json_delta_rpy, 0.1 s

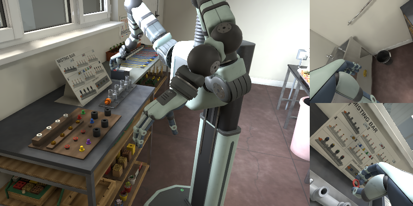R 210 -646 179, 2 -3 -100, 65 -76 4, 15, tips 13 25 104, 20 55 105, 5 52 105, -9 34 52. L 407 352 344, 0 0 -100, -100 0 0, 81, tips 13 10 103, 18 -89 104, 3 -89 105, -11 -90 102. Base. Camera 631 789 662, -40 -81 -43, -91 42 5

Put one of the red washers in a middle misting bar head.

{"right": {"position": {"x": -15.2, "y": -6.7, "z": -5.3}, "rotation": {"roll": -0.2, "pitch": 0.1, "yaw": -1.4}, "grip": 0.14}}
